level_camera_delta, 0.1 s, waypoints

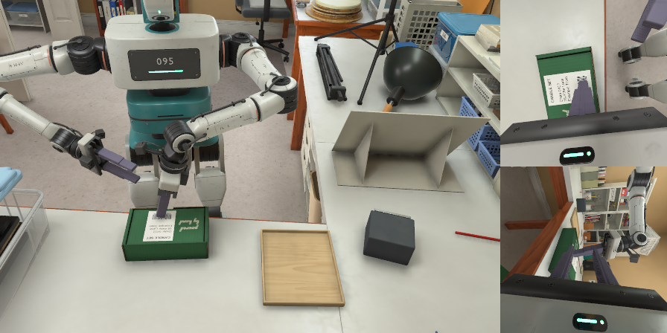R -311 747 894, 89 10 -44, 1 -98 -21, 44. L -215 794 785, -26 97 -2, -7 0 100, 0. Base. Camera 871, 2 62 78, 100 -4 0

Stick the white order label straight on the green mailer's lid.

R501500500501500501500 L500506500500499500500 B500500500
